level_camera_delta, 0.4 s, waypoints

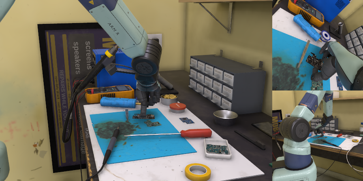R 18 343 888, 0 100 1, 5 -1 100, 31, tips 16 15 108, 16 79 108, 6 43 74, -10 40 66, -21 39 59. Camera 357, 0 28 96, 100 1 0

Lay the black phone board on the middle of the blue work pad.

R500515500500500500501t500500500i500500500m500500500r500500500l500500500
